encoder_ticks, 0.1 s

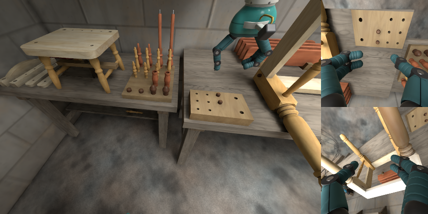R joints 94 61 -56 76 83 -101 -50, 585 -293 1103, 19 -6 -98, 11 99 -4, 72, tips 0 -45 146, 12 43 146, -12 44 146. L joints 76 23 -53 62 62 -88 -17, 576 49 839, 8 -5 -100, -43 90 -8, 59, tips 0 45 144, 12 -31 132, -12 -32 133. Torso joints 474. Base. Head 34 48. Camera 173 44 1024, 55 38 -74, 56 -83 0
3123,2746,1410,2912,2997,894,1484,72,0,-45,146,12,43,146,-12,44,146,2913,2307,1447,2751,2751,1047,1856,59,0,45,144,12,-31,132,-12,-32,133,474,0,0,2048,2438,2594

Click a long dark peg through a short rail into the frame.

3121,2745,1409,2910,2997,895,1483,72,0,-45,146,12,44,146,-12,44,146,2875,2273,1429,2692,2722,1110,1836,43,0,36,133,12,-21,131,-12,-22,131,475,0,0,2048,2437,2594
